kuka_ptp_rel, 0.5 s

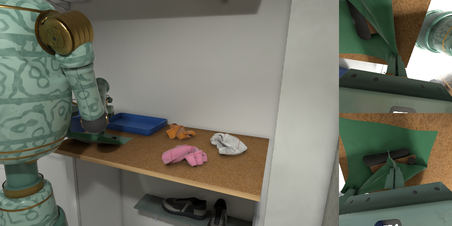R joints 21 -4 -36 93 134 139 142, 388 -28 58, 4 1 -100, 39 -92 1, 2. L joints 26 25 -60 117 83 -133 26, 290 93 60, 0 0 -100, -100 0 0, 3. Torso joints 459. Base. Camera -486 -799 440, 87 42 -25, 43 -90 1

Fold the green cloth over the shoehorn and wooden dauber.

R: PTP_REL {A1 -2.92, A2 4.99, A3 -3.56, A4 11.21, A5 -3.25, A6 5.63, A7 -1.60}
R: GRIP(4.4)
L: PTP_REL {A1 -0.30, A2 0.58, A3 0.03, A4 0.59, A5 -0.10, A6 0.17, A7 -0.05}
L: GRIP(4.9)
